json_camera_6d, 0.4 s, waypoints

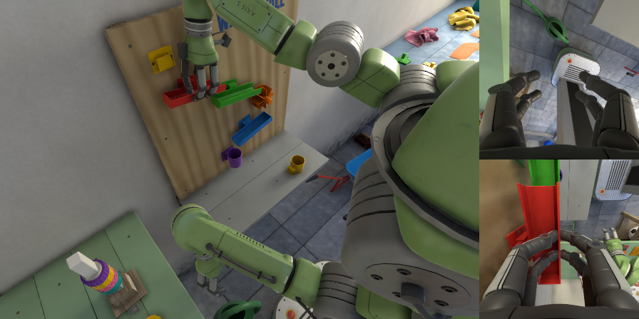R -104 -173 657, -8 72 69, 65 56 -51, 0, tips 19 -6 145, 18 7 146, -18 6 146, -18 -6 146. L -41 307 678, 21 69 70, 50 -69 52, 60, tips 19 38 146, 18 -38 146, -18 -38 146, -18 38 147. Base. Camera 1559, -5 -65 -76
{"right": {"position": [-0.104, -0.173, 0.657], "rotation": [0.752, -0.409, 0.517, 0.653, 0.564, -0.505], "gripper": 0.000, "thumb": [0.019, -0.006, 0.145], "index": [0.018, 0.007, 0.146], "middle": [-0.018, 0.006, 0.146], "ring": [-0.018, -0.006, 0.146]}, "left": {"position": [-0.041, 0.307, 0.678], "rotation": [-0.838, -0.236, 0.491, 0.502, -0.688, 0.525], "gripper": 0.060, "thumb": [0.019, 0.038, 0.146], "index": [0.018, -0.038, 0.146], "middle": [-0.018, -0.038, 0.146], "ring": [-0.018, 0.038, 0.147]}, "base": [0.000, 0.000, 0.000]}

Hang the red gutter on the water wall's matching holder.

{"right": {"position": [-0.105, -0.170, 0.660], "rotation": [0.753, -0.406, 0.517, 0.653, 0.558, -0.512], "gripper": 0.003, "thumb": [0.019, -0.010, 0.146], "index": [0.018, 0.009, 0.146], "middle": [-0.018, 0.009, 0.146], "ring": [-0.018, -0.010, 0.146]}, "left": {"position": [-0.041, 0.307, 0.678], "rotation": [-0.838, -0.236, 0.491, 0.502, -0.687, 0.525], "gripper": 0.060, "thumb": [0.019, 0.038, 0.146], "index": [0.018, -0.038, 0.146], "middle": [-0.018, -0.038, 0.146], "ring": [-0.018, 0.037, 0.147]}, "base": [0.000, 0.000, 0.000]}
